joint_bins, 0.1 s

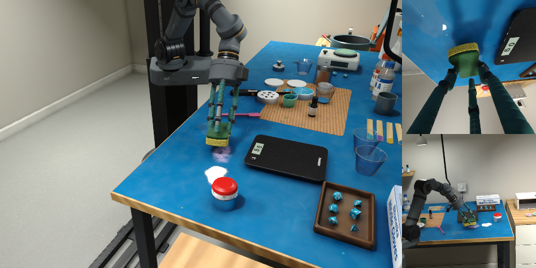R joints 1 -31 28 90 -49 52 27, 706 140 72, 51 -17 -84, -12 95 -27, 48. Torso joints 607. Base. Camera 1493 24 543, -85 7 -53, 8 100 0

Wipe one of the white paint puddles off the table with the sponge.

132 134 139 110 145 121 96 93 128 128 128 128
